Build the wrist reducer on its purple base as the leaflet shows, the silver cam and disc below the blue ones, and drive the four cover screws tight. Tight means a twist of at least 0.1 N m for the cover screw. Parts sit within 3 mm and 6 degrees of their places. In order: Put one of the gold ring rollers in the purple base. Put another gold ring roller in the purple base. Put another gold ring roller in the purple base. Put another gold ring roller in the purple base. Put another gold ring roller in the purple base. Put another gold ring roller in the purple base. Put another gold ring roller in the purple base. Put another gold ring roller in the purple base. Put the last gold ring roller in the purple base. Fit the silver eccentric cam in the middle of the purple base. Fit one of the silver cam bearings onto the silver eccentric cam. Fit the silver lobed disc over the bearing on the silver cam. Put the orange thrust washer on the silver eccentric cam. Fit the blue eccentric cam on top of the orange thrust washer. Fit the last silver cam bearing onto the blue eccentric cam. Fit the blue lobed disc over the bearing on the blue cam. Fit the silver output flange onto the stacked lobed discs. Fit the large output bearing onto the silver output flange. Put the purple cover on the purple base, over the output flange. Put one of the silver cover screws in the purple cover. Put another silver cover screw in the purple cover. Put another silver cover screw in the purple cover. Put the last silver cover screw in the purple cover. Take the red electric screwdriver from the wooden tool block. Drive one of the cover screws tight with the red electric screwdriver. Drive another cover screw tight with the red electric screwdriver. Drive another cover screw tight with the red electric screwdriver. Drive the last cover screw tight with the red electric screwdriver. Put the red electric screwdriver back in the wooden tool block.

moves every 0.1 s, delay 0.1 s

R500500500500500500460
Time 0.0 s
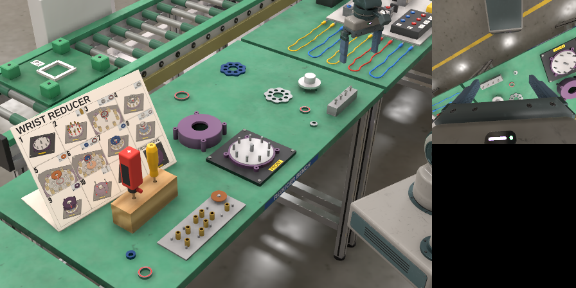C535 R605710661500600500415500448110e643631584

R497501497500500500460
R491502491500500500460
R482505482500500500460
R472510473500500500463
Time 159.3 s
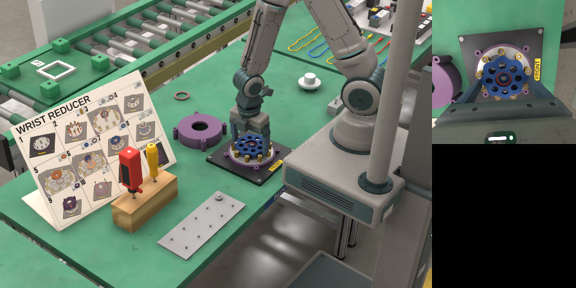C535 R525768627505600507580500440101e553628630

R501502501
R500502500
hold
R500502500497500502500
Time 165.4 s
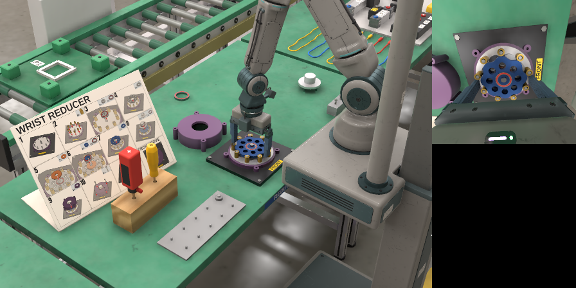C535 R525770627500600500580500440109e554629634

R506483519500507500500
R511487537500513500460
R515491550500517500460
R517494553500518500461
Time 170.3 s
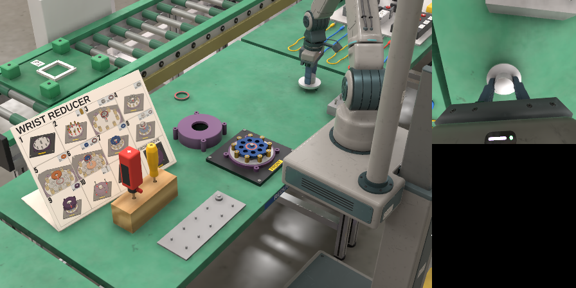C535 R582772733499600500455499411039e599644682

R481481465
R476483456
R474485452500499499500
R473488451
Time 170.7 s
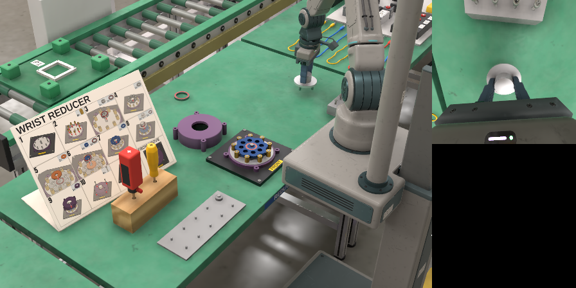C535 R575764720499600500455500411039e596635672

R473489451
R474490451
R474490451
R473491451
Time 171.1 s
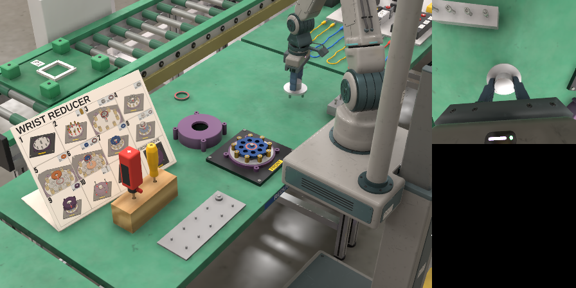C535 R564760700500600500456500410039e588627660

R473492451499499500500
R473493450
R474493450
R474494451500499500500
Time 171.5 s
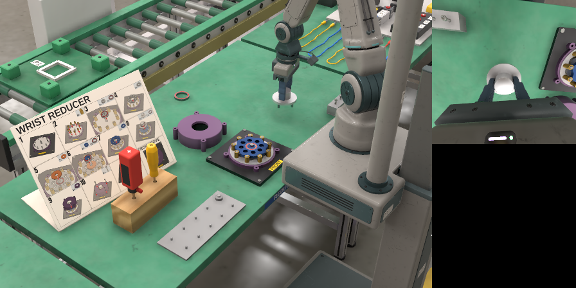C535 R553757679500600500456500410039e583622648

R473494451
R473495451
R473496451
R473498451
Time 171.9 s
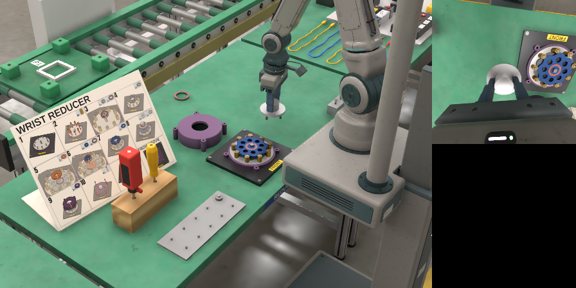C535 R542755659500600500457500410039e578619637

R473499451500499500500
R474501452
R476503456
R483507469
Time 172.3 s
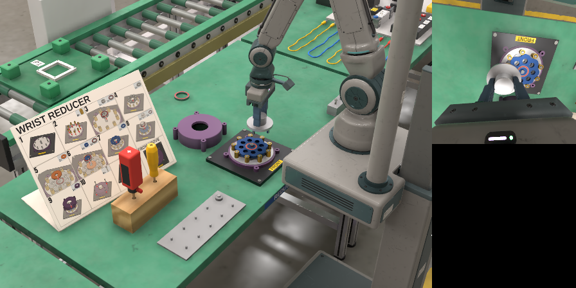C535 R531755638500600501458501409039e572619628

R490509483
R496506494
hold
R501499500
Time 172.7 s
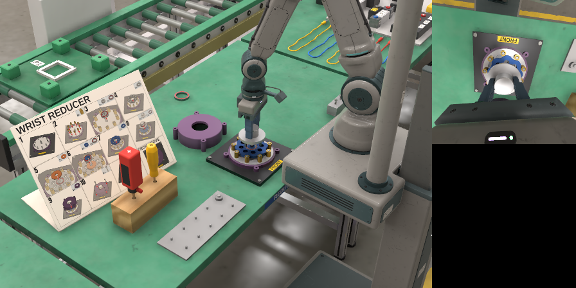C535 R526758629500600500458500409039e566621626

hold
hold
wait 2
R500502499
R499505499500499500500
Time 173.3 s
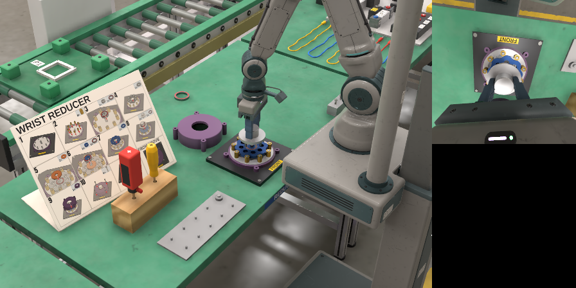C535 R526758629500600500458500409039e566620626

R499508499
R499509499
R500508499
R500506500
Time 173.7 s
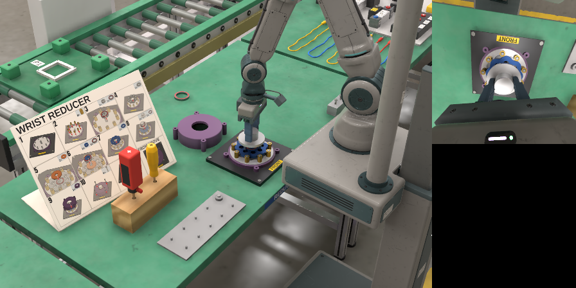C535 R526761628500600500459500409039e562622627

hold
hold
hold
R501502501
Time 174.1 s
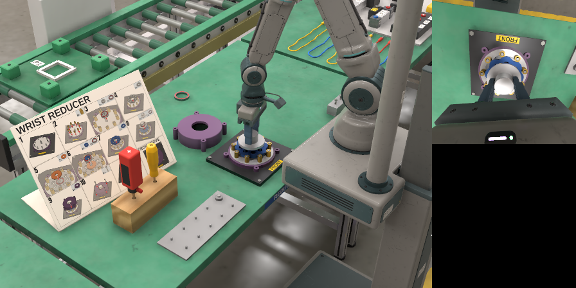C535 R526762628500600500459500409039e560623627

R502504502
R502505501
R501504500
R500503500
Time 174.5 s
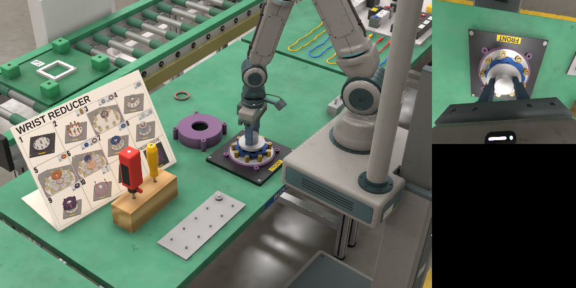C535 R526764629500600500459500409039e559624627

R499502500
R500502499
R500503500
hold
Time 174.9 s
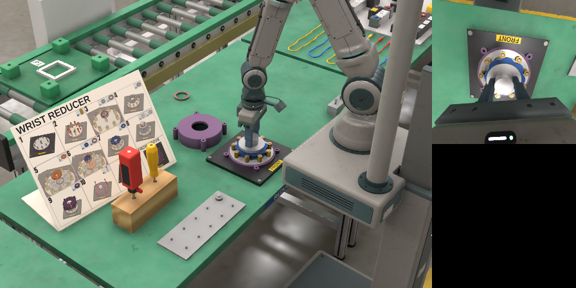C535 R526766629500600500459500409039e557625627

hold
hold
R500501500500500500511
hold
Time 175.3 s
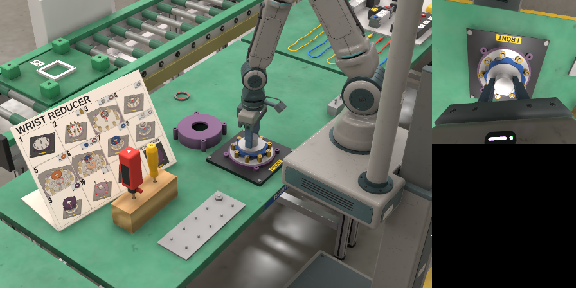C535 R526766629500600500459500409039e557625627

hold
hold
R501498500
R500494500
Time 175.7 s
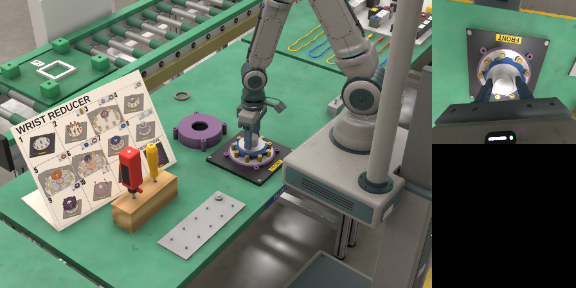C535 R526766629500600500459500409050e557625627

R500488500
R500482500
R500480501500500500520
R497483505
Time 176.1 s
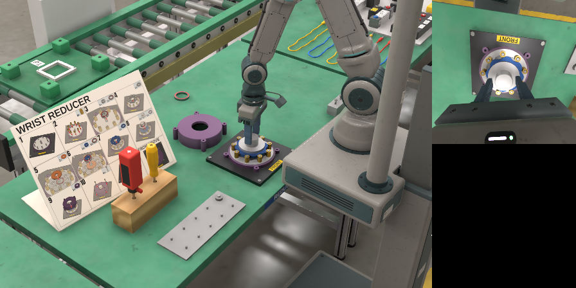C535 R526760629500600500459500409050e561622627

R492489511
R484493524
R477496535
R472499542e490511527
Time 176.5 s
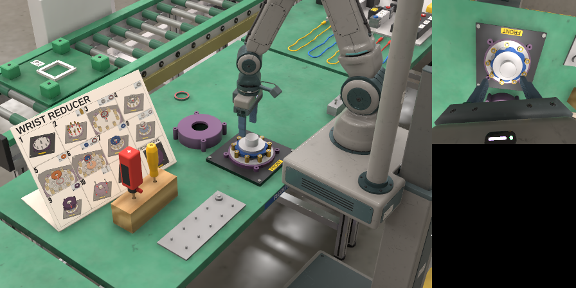C535 R522756635500600500459500409070e566621628

R470501544
R470503546
R470504546
R470505545
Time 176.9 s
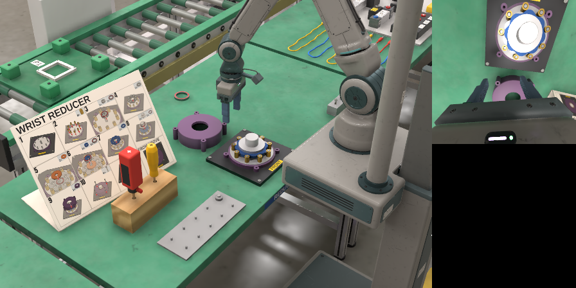C535 R509756654500600500459500409070e561626639

R470506545
R470507545
R470507546
R470508545
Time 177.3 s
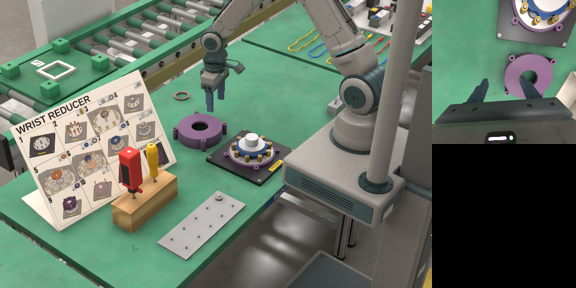C535 R497759673500600500459500409070e554635650

R470509545
R470510545
R470510545
R470511544
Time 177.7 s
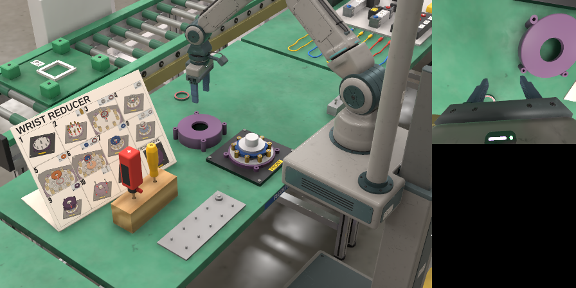C535 R484763691501600500459500409070e547647661

R471513544
R472515542
R475516538
R482514527
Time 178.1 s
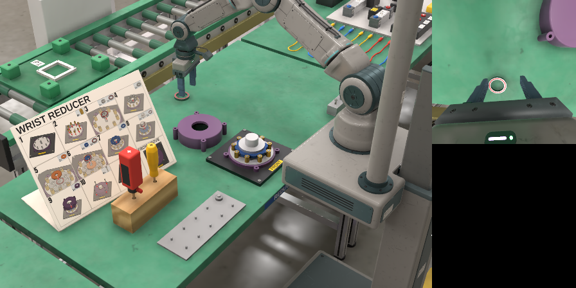C535 R472768709501600500459500409070e539665669

R489512516
R495507507
hold
hold
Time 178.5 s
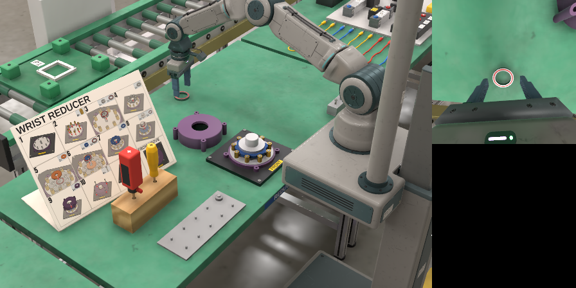C535 R468772715500600500459500409070e535677672

hold
hold
R500503501
R499507502
R499512502
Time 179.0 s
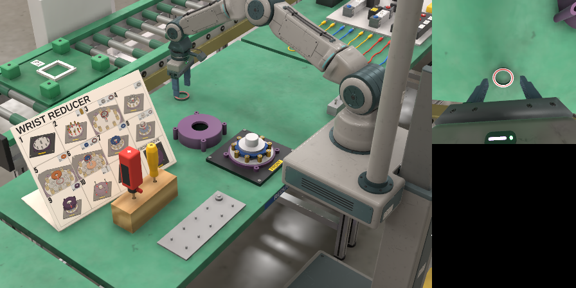C535 R468772715500600500459500409070e535677672

R499514501
R500512500
R500509500
hold
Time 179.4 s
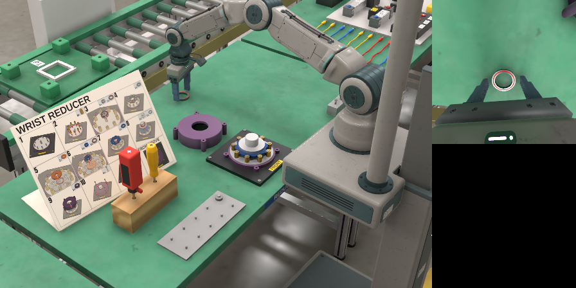C535 R468778716500600500459500409070e534681673

R500502500
R500500500
R500500500500500500460
R500499500500500500460
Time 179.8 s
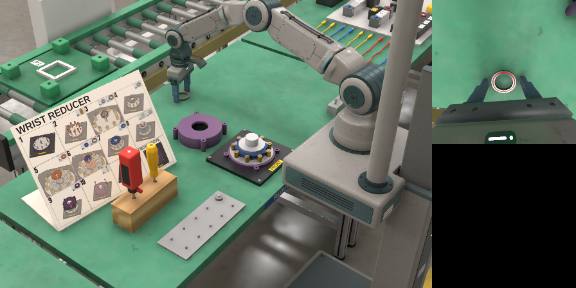C535 R468779716500600500459500409070e534682673

R500500500500500500460
R500500500500500500490
R500500500500500500490
R500500500500500500490
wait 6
R501493498
R504485494
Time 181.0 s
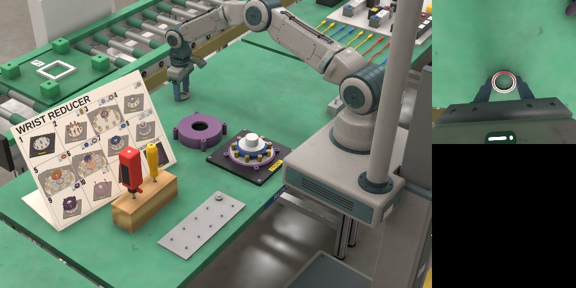C535 R468779716500600500459500409052e534682673

R512479482
R522479468
R528480459
R530481455
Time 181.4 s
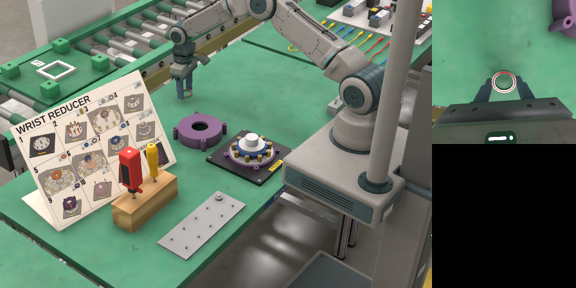C535 R472772709500600501459500409052e538669670

R530484454499500500500
R530485454
R531486454e519464480
R531487454
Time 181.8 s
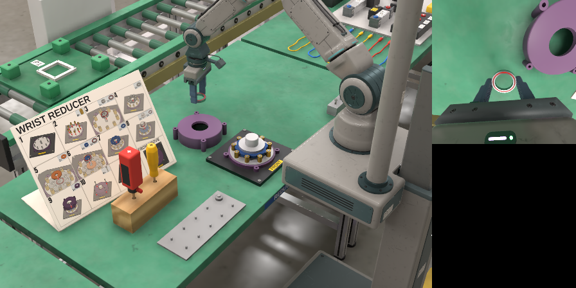C535 R485765690499600500459500409052e545649661

R531488454
R531489453
R531489453
R531490453
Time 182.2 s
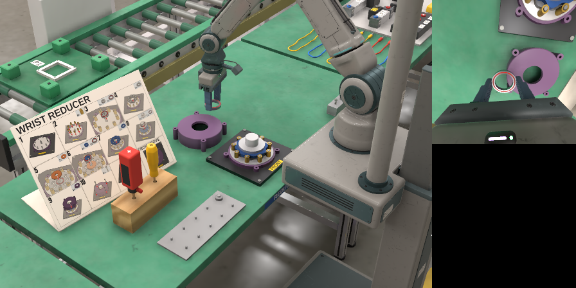C535 R498760671499600500459500409052e553636651

R531491454
R531492453
R531493453
R531495453
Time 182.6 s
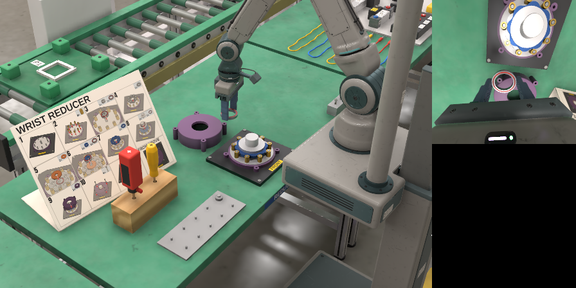C535 R511757652499600500459500409052e560626639

R530498455
R528500459
R520504471
R511508483
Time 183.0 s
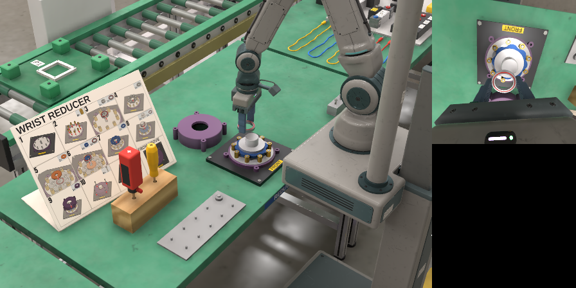C535 R523756633499600500459500409052e566620628

R504507493
hold
hold
hold
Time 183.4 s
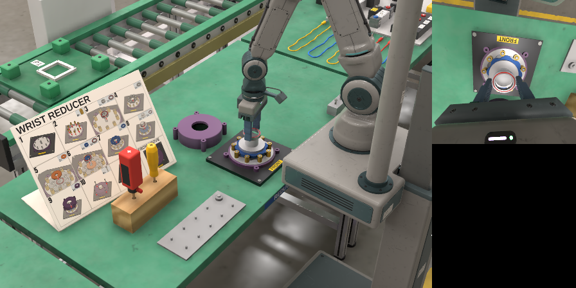C535 R526758629500600500459500409052e565621627

hold
hold
hold
R501501500502500503500
R501502500503500506500
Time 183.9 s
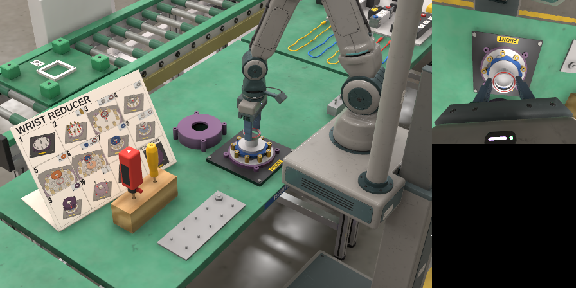C535 R526758629500600500459500409052e565621627

R501503500504500507500
R499504501503500507500
hold
hold
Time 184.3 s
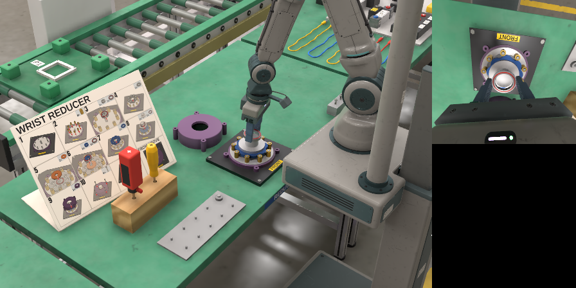C535 R526759629491599504459500409052e565620623

hold
R501500500
R501500500500500499500
R501501500500500498500
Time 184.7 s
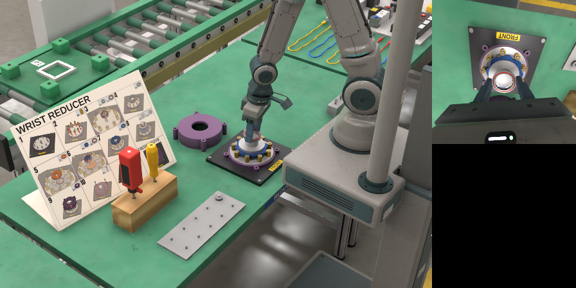C535 R526760629490599505459500409052e565620622

R501501500
R501501499499500499500
R501500500
R499500501
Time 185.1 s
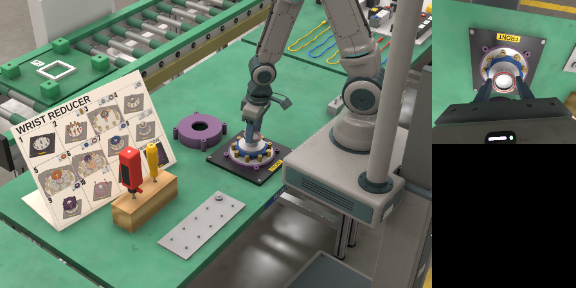C535 R527760628492600504459500409052e565620623

R498500501500500499500
R498500501499500495500
R499500501497500492500
R500501500497500494500
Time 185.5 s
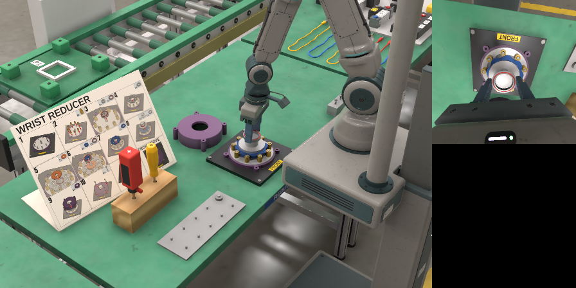C535 R526760629496600503459501409052e564621624

R500502500
hold
hold
hold
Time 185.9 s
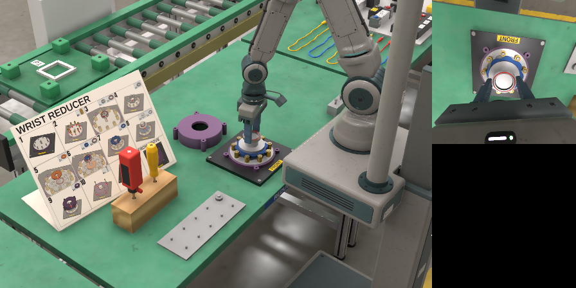C535 R526761629500600501459501409052e562622627

R501502500
R501505500
R501509500
R501512500
R501511500
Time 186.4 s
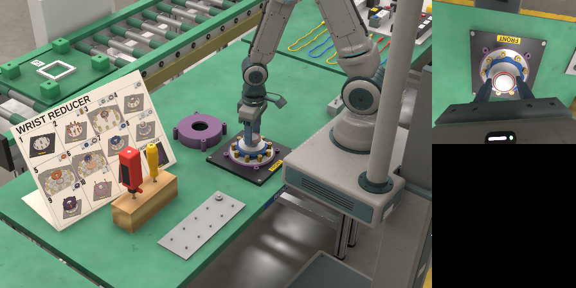C535 R526763629500600501459501409052e560623627

R500508500
R500503500
R500501499500500500510
hold
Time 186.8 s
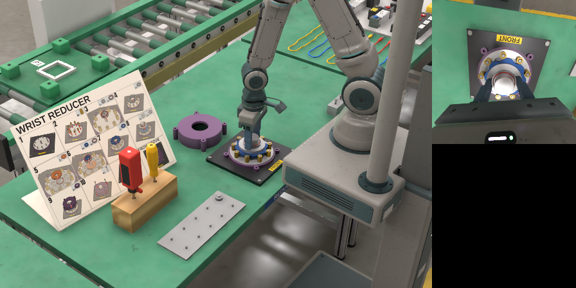C535 R526766629500600501459501409052e557625627

R500500500
hold
R500499500
R500494500
R500488500
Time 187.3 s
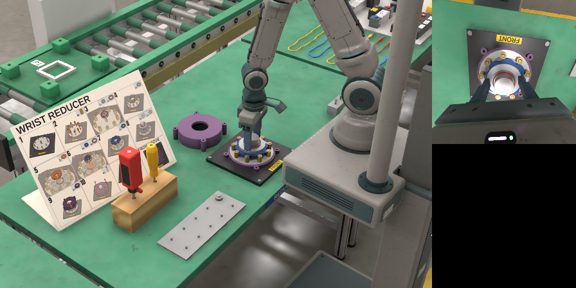C535 R526766629500600501459501409062e557625627

R501483500
R500481501500500500463
R495485505500503500500
R489491512499507500500
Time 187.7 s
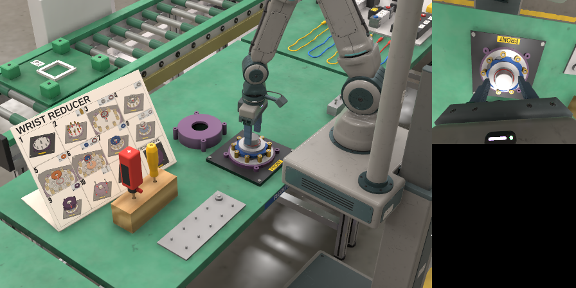C535 R526760629500600501459501409060e563621626

R478497524499514500500
R469499534500519500500e488510518
R464501540500523500500
R462503542500524500500
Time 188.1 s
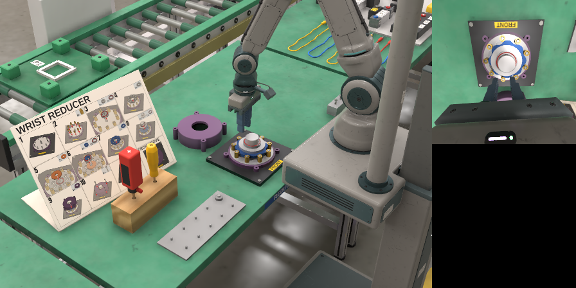C535 R518757637500600500443500418025e562623631

R461505543501525500500
R461506543501525500500
R462507543500525501500
R463509543500524501500
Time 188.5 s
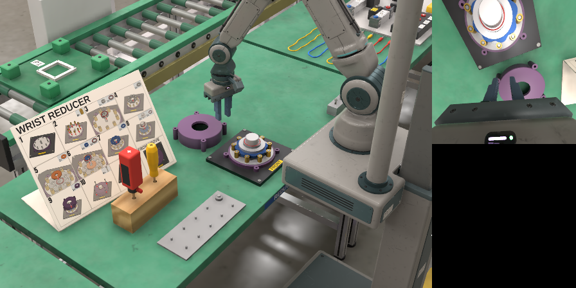C535 R502759655500600500418500443025e553631638

R464510541501523500500
R466511536501521500500
R474511527501516501500
R485510518500510501500
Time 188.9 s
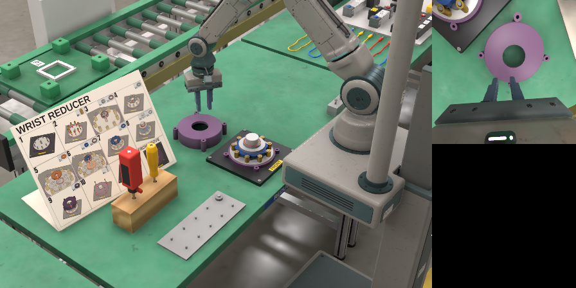C535 R487763671500600500404500473025e542641645

R493505508500505501500
hold
R500500500
hold
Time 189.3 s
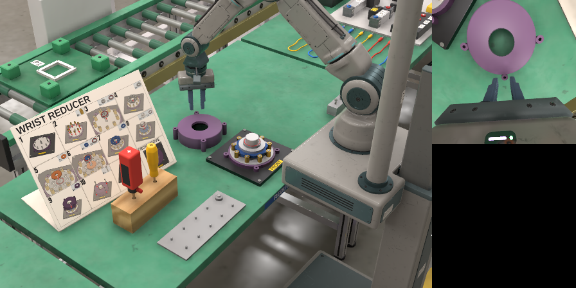C535 R483766676500600500402500483025e539646647

hold
R500502501
R500504501
R499507502500499500500
R498510502
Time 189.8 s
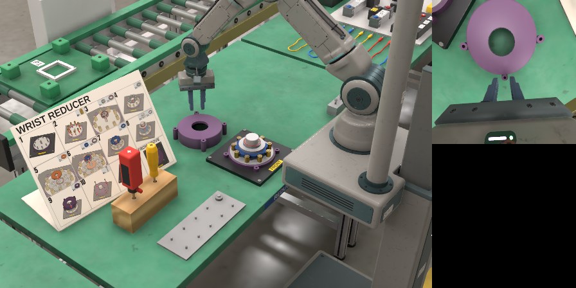C535 R483766676499600500402499482025e538646647

R499513501
R500515501
R500516500
R500515500
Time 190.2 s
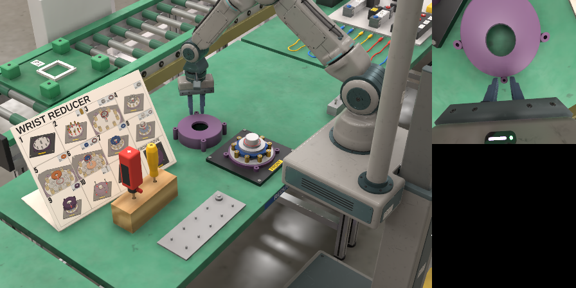C535 R482772677500600500402500481025e536649649

R500514500
R501512500
R500509500
R500506500500500500494
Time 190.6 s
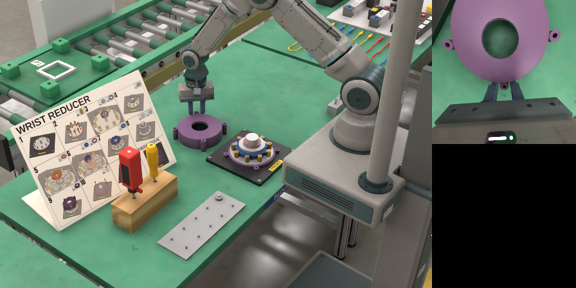C535 R482777677499600500402500482025e534653650

R500502499
R500500498
R501500497
R501500498
